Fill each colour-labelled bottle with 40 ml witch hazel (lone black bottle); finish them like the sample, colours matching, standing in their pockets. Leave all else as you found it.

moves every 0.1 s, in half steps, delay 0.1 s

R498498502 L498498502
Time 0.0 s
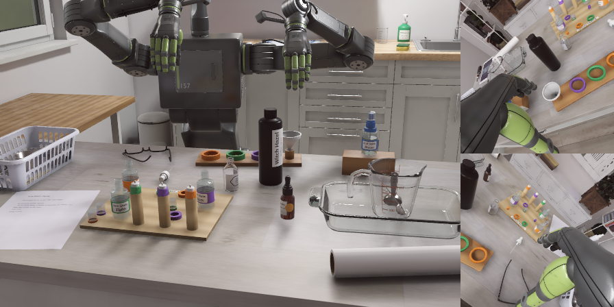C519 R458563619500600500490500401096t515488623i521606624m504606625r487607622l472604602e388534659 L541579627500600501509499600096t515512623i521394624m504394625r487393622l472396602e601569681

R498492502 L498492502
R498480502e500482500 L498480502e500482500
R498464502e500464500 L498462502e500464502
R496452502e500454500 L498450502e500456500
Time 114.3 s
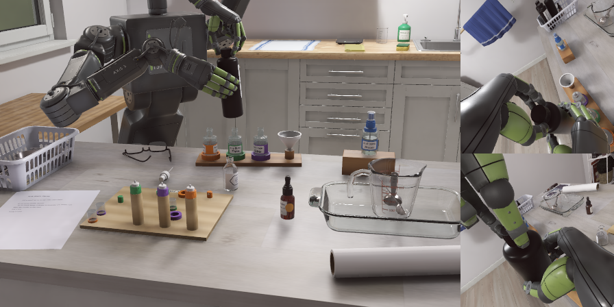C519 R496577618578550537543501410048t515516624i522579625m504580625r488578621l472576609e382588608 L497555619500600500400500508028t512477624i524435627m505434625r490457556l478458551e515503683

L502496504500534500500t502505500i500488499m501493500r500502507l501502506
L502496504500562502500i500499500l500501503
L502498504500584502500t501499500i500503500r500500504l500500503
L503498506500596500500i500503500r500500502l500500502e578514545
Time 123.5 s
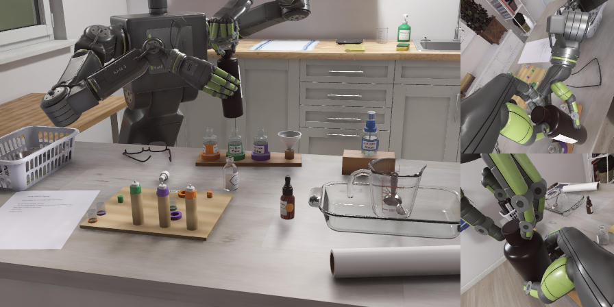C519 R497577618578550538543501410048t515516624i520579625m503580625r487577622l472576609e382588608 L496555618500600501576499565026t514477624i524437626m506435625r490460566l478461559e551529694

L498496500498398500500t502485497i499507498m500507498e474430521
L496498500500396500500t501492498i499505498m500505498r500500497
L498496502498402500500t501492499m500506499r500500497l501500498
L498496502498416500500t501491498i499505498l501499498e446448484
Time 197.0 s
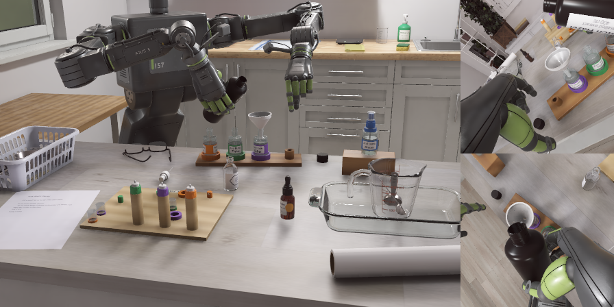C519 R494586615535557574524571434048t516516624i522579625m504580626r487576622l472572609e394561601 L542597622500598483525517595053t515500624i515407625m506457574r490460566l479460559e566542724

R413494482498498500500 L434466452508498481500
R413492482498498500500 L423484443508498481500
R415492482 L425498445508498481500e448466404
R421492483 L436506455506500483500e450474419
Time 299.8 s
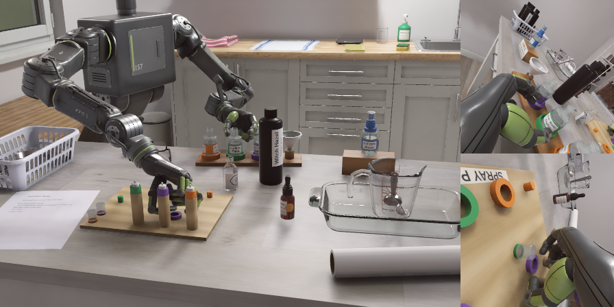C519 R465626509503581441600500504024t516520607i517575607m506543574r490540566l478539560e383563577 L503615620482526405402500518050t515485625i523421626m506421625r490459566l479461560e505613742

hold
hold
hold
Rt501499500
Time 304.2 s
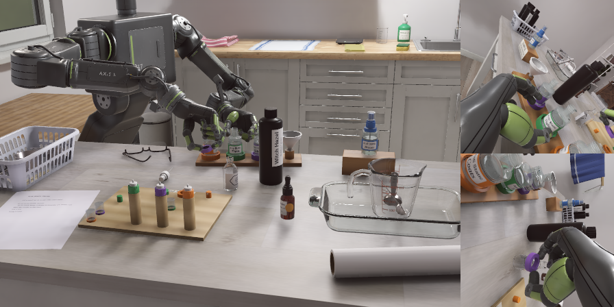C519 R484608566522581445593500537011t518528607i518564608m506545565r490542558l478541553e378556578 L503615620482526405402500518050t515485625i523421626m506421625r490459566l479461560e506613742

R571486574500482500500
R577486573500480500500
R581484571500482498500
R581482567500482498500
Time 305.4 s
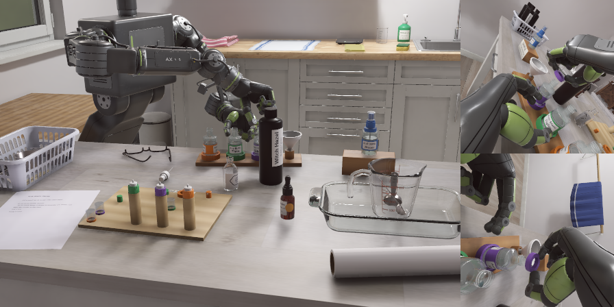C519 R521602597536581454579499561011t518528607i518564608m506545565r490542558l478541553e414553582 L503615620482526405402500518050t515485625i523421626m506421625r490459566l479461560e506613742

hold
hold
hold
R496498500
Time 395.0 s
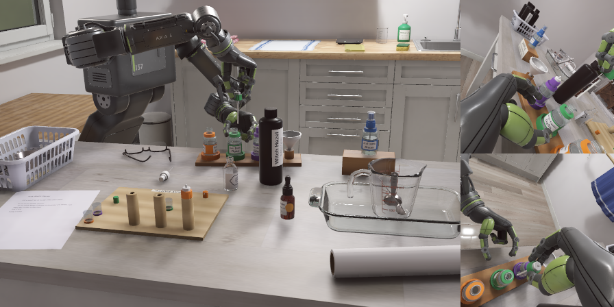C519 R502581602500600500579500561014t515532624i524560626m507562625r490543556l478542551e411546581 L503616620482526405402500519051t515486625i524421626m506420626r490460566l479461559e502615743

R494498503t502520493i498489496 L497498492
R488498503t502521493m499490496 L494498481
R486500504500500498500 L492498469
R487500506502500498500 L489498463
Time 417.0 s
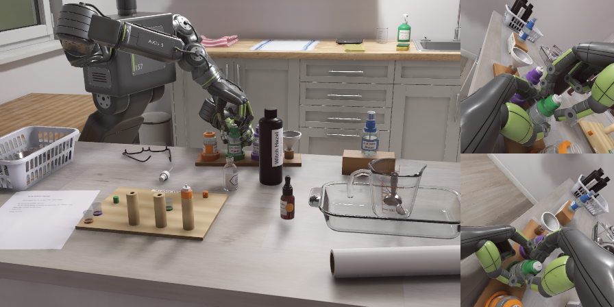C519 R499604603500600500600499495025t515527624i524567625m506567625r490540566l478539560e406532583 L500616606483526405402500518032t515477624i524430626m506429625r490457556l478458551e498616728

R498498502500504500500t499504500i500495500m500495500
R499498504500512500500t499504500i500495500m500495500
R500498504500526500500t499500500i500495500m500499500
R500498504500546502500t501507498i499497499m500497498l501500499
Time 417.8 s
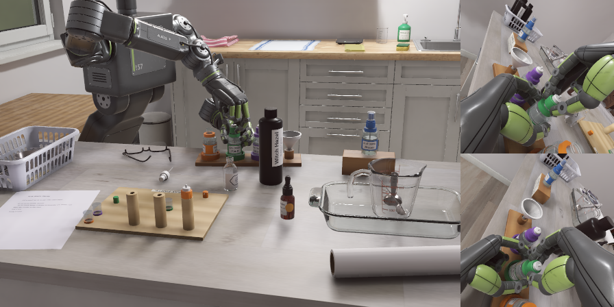C519 R499605603499600500589501454014t515532624i524561625m506562625r490540565l479539558e413529586 L500616606483526405402501518032t515477624i524430626m506429625r490457556l478458551e499616728

R502498502500600500500t502515495i499492497m499492496r500500497e584496546
R502498502498602500500t502517494m499491496
R500498502498602500500t502519494i499491497r500500497l500500498e577508551
R498498502500600500500l500500498 Li498512497
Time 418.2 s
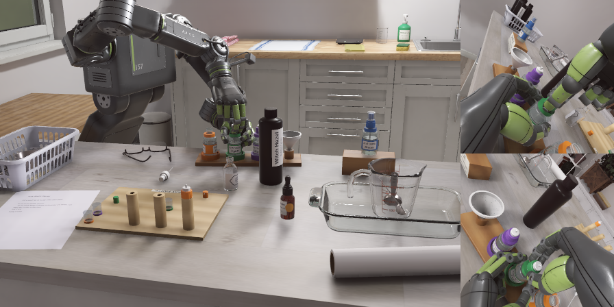C519 R500605603500600500526500403014t515532624i524560625m506561625r490540561l479539555e430528595 L500616606482526405402500518032t516477624i524430626m506429625r490457556l478458551e499616728

R500496500500600500500r500501497l500500498
R500498500498600500500e558534543
R498498500498598500500i498492497l500501499
R498498500500586500500
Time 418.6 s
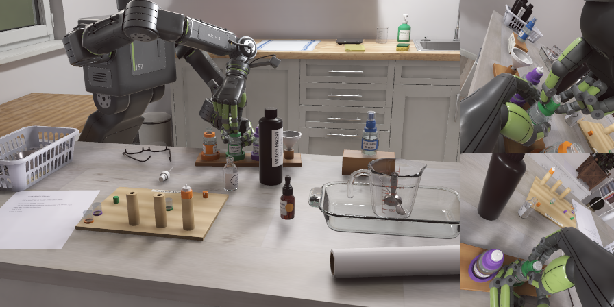C519 R500605603500600500461500408013t515532624i524560625m506561625r490540558l479539553e443533605 L500616606483526405402500518032t516477624i524430626m506429625r490457556l478458551e498616728

R498498500500566500500r500501499l500501499
R498498500500536500500
R498496500500512500500
Rt503518494r499502499l500501499
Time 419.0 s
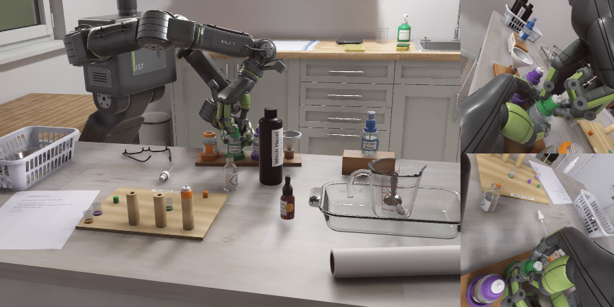C519 R500605603499600500417500445013t515532624i524560625m506561625r490541557l478540552e449540609 L500616606482526405402500518032t516477624i524430626m506429625r490457556l478458551e499616728

hold
R498498502
hold
hold
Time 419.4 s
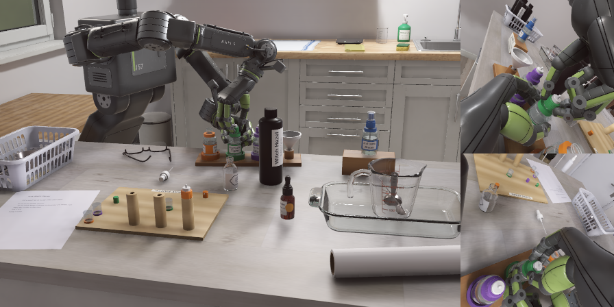C519 R500605603500600501416500446013t515532624i524560625m506561625r490543556l478542551e449540609 L500616606482526405402500518032t516477624i524430626m506429625r490457556l478458551e499616728

Lt501478494
Rt502510497i499495498m500495498
Rt500501500i500499500m500499500
R498496500500498500500t500498500i500502500m500502500
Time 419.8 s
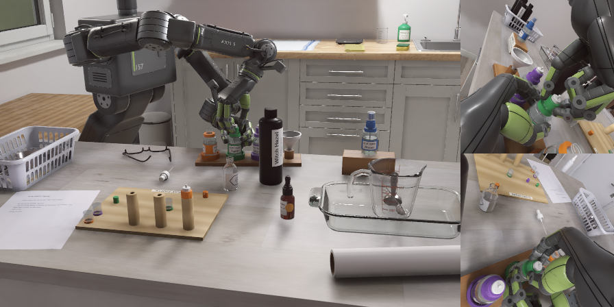C519 R500605603500600501416500446014t515532624i524561625m506562625r490543556l478542551e449540609 L500616606482526405402500518032t516477624i524430626m506429625r490457556l478458551e499616728

R498496500500496500500t500496500i500504500m500504500
R498498500500482500500t500492500i500509500m500509500r500499502l500499501e496488500
R498498502500456500500t500492500i500509500m500509500r500499504l500499503
R496496502500432500500i500506500m500505500l501498506
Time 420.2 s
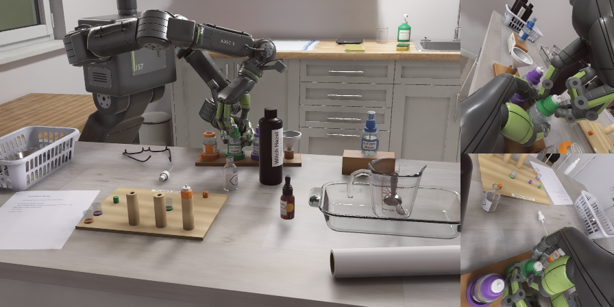C519 R500605603499600501419500441023t515528624i524565625m506566625r490542556l478541551e449538609 L500616606482526405402500518032t515477624i524430626m506429625r490457556l478458551e499616728

R496498502500418500500t500498500r500499506
R496498502500410500500m501500500l501500502e458466469
R496498502500408500500r500501503l500500502
R498498502502408500500r500500502
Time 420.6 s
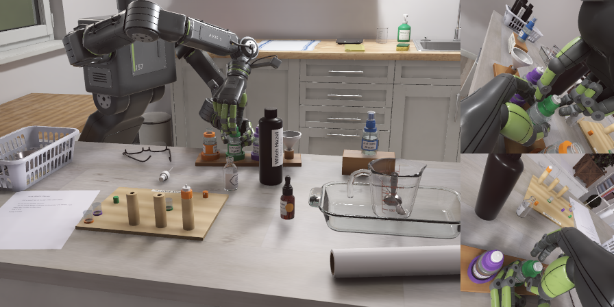C519 R500605603499600500466500406034t515522624i524571625m506572625r490541563l479539556e441532603 L500616606482526405402500518032t515477624i524430626m506429625r490457556l478458551e499616728

R498498502502408500500r500500502l501499503e438482457
R498496502502408500500r500499502l500500502
R496498502500410500500e430496456
R496498502500410500500l500500501
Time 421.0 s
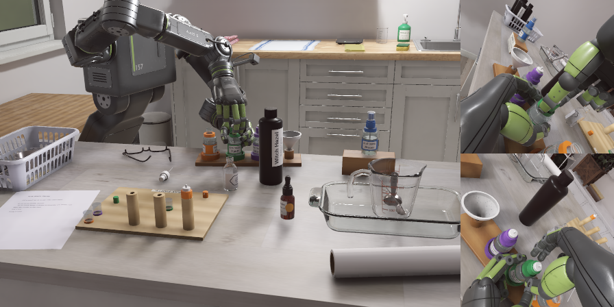C519 R500605603499600500535500406034t515522624i524571625m507572625r490541565l479539559e428528594 L500616606482526405402500518032t515477624i524430626m506429625r490457556l478458551e499616728

R498498502502408500500e429510460
R498498500502414500500
R498498500502426498500
R498498502502446498500
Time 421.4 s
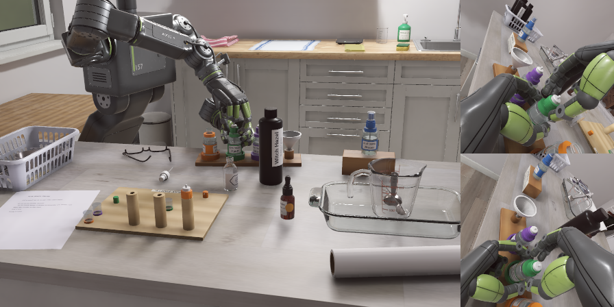C519 R499605603499600499582500442034t515522624i524571625m507572625r490541566l478539560e413529586 L500616606483526405402500518032t515477624i524430626m506429625r490457556l478458551e499616728

R500496502500474500500
R500498502500492500500
hold
R498498502
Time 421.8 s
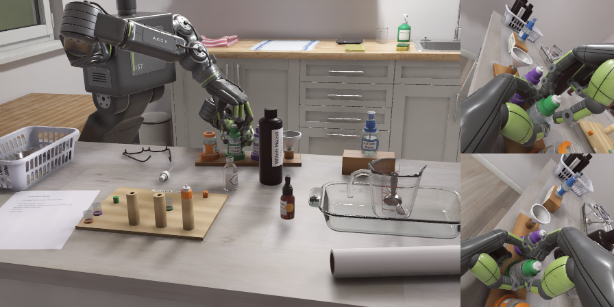C519 R499605603500600500596500472034t515522624i524571625m507572625r490541566l478539560e408531584 L500616606483526405402500518032t515477624i524430626m506429625r490457556l478458551e499616728

hold
hold
hold
hold
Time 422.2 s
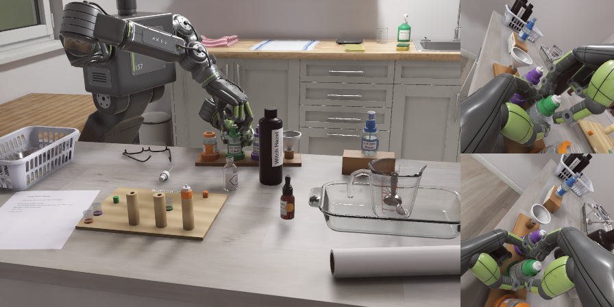C519 R499605603500600500596500472034t515522624i524571625m507572625r490541566l478539560e408531584 L500616606483526405402500518032t515477624i524430626m506429625r490457556l478458551e498616728

hold
hold
hold
hold
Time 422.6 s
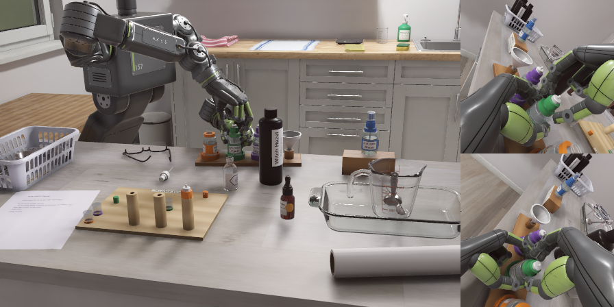C519 R499605603500600500596500472034t515522624i524571625m507572625r490541566l478539560e408531584 L500616606483526405402500518032t515477624i524430626m506429625r490457556l478458551e498616728

hold
Rt500505500i500496500m500495500e504494503
R498498502500502500500
Rt500505500i500496500m500495500
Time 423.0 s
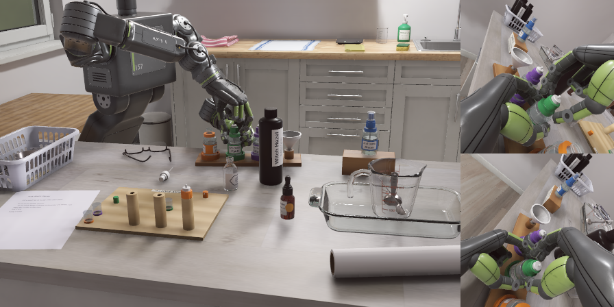C519 R499605603500600500596500472032t515523624i524570625m507571625r490541566l478539560e408531584 L500616606483526405402500518032t515477624i524430626m506429625r490457556l478458551e498616728

Rt500505500i500496500m500495500
R498500502498502500500t500504500i500496500m500495500
Rt500504500i500496500m500495500
Rt500504500i500495500m500495500
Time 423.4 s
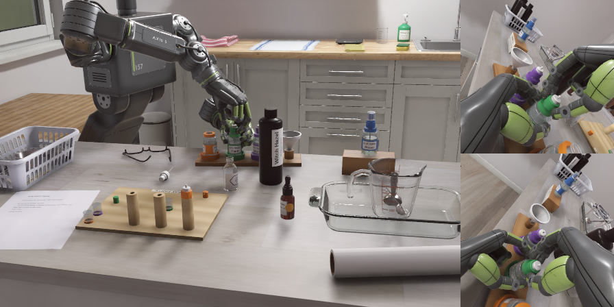C519 R499605603500600500595500470020t515529624i524565625m507564625r490541566l478539560e409530584 L500616606483526405402500518032t515477624i524430626m506429625r490457556l478458551e498616728

R500498504500502500500t500499500i500495500m499500500
R500498504500512500500i500497500
R498498502500522500500t501513496i499496498m500494497r500500499l501500499
R498498502500528500500t503525491i498492496m500488495r500500497l501500497
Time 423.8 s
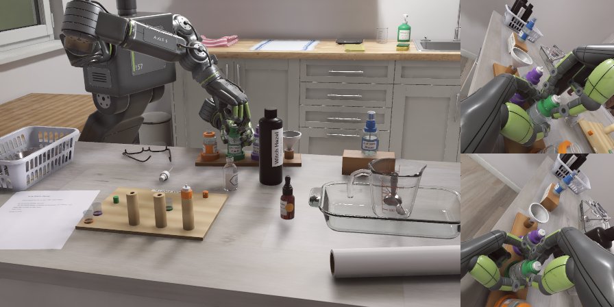C519 R499605603500600499594500466018t515529625i524561626m506562626r490541566l478539560e409530584 L500616606483526405402500518032t515477624i524430625m506429625r490457556l478458551e498616728

R500498504500532500500t502520494i498492497m500490496
R500496504500532500500t502519494i498490497m499490496r500500497l501500497
R500496502500530500500t503520493m499489496r500500497l501501497e524490513
R500498502498530500500
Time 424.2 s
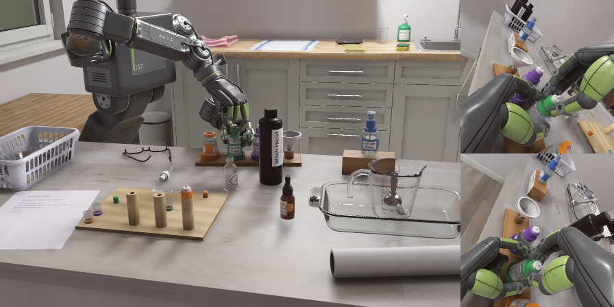C519 R499605603500600500584500446013t514532624i524561625m506561625r490540563l479539557e413530586 L500616606483526405402500518032t515477624i524430626m506429625r490457556l478458551e499616728

R500496502498530500500t503521493r500500497l500500498
R500496502500530500500r500501497l500500498
R498498502500530500500
R498498502498530500500
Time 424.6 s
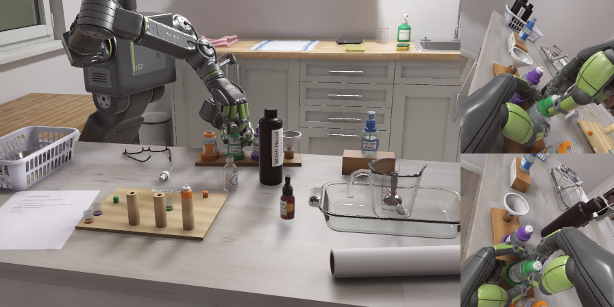C519 R499605603500600500570500428013t514532624i524560625m506561625r490540559l479540554e418528589 L500616606482526405402500518032t515476624i524430626m506429625r490457556l478458551e499616728

R500498502498528500500m500489495r500501498l500501498
R500498502500528500500t505524491i498490496m500487494e526494517
R498498502500530500500t506527489i498489495m499486493
R498498502500530500500t507530487i498488495m499484492r499501499l500501499
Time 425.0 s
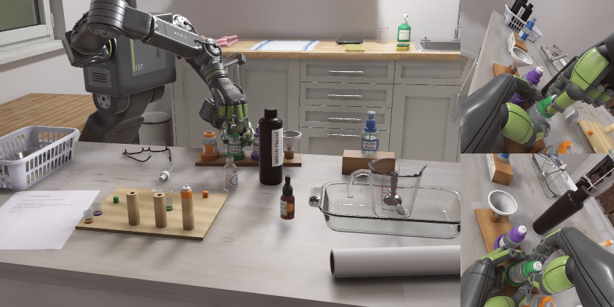C519 R499605603500600500552500415013t512532624i524560625m506561625r490542557l479541552e423528591 L500616606482526405402500518032t515476624i524430626m506429625r490457556l478458551e499616728

R500498502500530502500
R500496502500522502500t508529488
R498496502500514500500t509529488
R498498502500510500500
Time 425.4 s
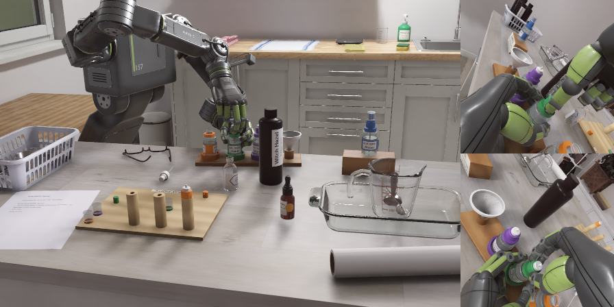C519 R499605603499600500534500406012t511533624i525559624m507561625r490543556l478541551e428528594 L500616606482526405402500519032t515476624i524430626m506429625r490457556l478458551e499616728

R498498500500510500500
R498498500500510500500t511529488
R498498502498510500500
R500498502498512500500
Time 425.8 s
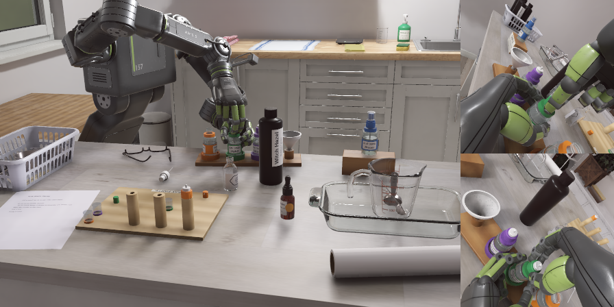C519 R499605603499600500527500404012t511533624i525559624m507561625r490543556l478542551e430528595 L500616606482526405402500519032t515476624i524430626m506429625r490457556l478458551e499616728

R500498502500512500500
R498496500500510500500t511530487m499483491 Li498513496
R498496500500510500500
R498498502500510500500
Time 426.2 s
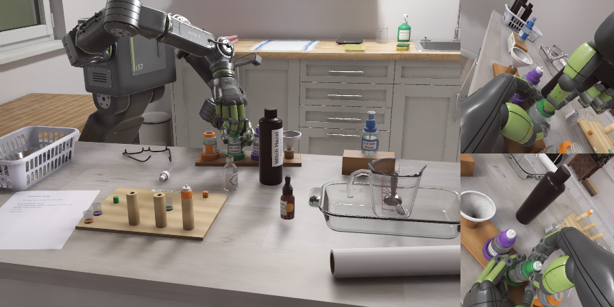C519 R499605603499600500520500402012t512533624i525559624m507561625r490543556l478542551e431529596 L500616606482526405402500519032t515476624i524430626m506429625r490457556l478458551e499616728

R500498502500512498500t512530487
R500496502500512498500
R500496502500510500500
R498496500500510500500
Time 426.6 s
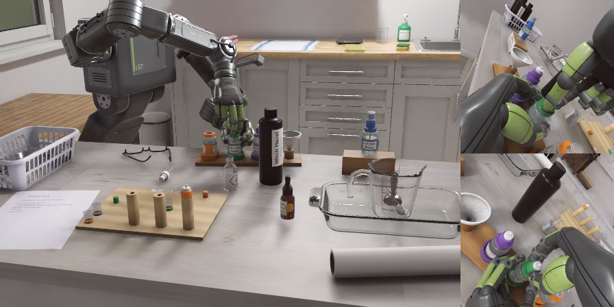C519 R499605603500600500512500401013t512532624i525559624m509562625r490543556l478542551e433529597 L500616606482526405402500519032t515476624i524430625m506429625r490457556l478458551e499616728

R498498500500512500500t513531487m496482491
R500498502500512500500
R500496502500510500500e509496509
R498496500498510500500t513530486m501486493
